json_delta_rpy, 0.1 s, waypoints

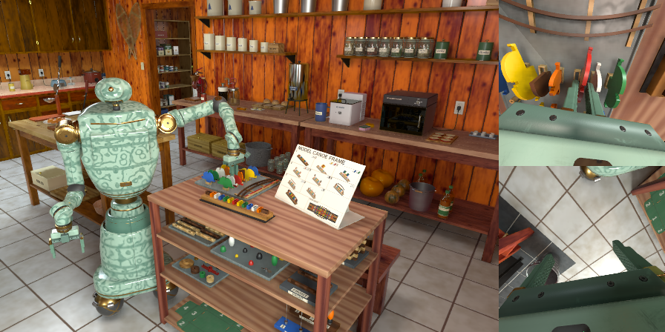R 372 -295 617, 0 0 -100, 0 100 0, 110. L 354 531 868, -1 0 -100, 38 -92 -1, 15. Base. Camera 2041 -100 1569, -87 37 -34, 39 92 0

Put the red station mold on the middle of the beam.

{"right": {"position": {"x": -1.0, "y": 0.2, "z": 0.7}, "rotation": {"roll": 0.1, "pitch": 0.0, "yaw": 0.0}}, "left": {"position": {"x": 0.8, "y": 0.2, "z": -1.1}, "rotation": {"roll": -0.5, "pitch": 0.2, "yaw": 0.0}}, "base": {"forward": 0.0, "left": -0.1, "turn_left": 0.0}}
